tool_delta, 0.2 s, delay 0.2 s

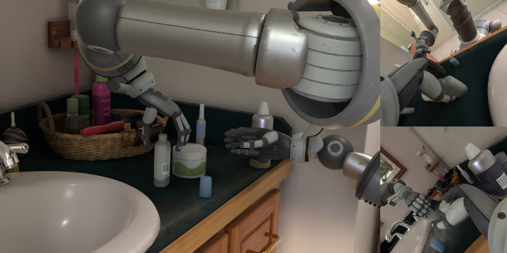R 112 365 1260, -93 1 -37, -37 0 93, 56, tips 13 5 105, 17 73 106, 3 74 105, -10 75 102, -23 76 91. L -40 372 1235, 0 100 0, -99 0 14, 50, tips 13 -8 105, 18 -71 105, 4 -71 105, -10 -71 102, -23 -72 92. Camera 1318, 1 26 97, 100 -4 0

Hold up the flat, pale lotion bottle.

R499499500500500500501t500500500i500500500m500500500r500500500l500501500 L500500504500500500486t500493500i500509500m500508500r500509500l500511500
